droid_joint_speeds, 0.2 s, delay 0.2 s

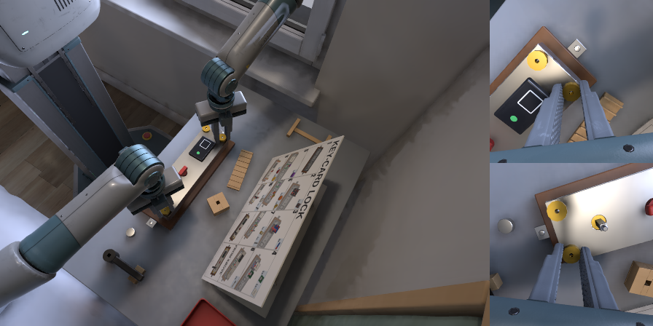R joints 44 35 -76 121 -129 96 104, 421 -137 68, -1 0 -100, 43 90 0, 23. L joints 83 29 -127 121 60 -60 -114, 421 142 65, 0 0 -100, 59 80 0, 23. Torso joints 775. Base. Camera 704 -259 852, -20 41 -89, 85 52 5

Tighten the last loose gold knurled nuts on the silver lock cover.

[-0.30, -0.09, 0.37, 0.00, -0.16, 0.24, 1.67, 0.87, 0.26, -0.21, -0.38, 0.00, 0.01, 0.35, -1.65, 0.87, 0.001, 0.000, 0.000, 0.00]
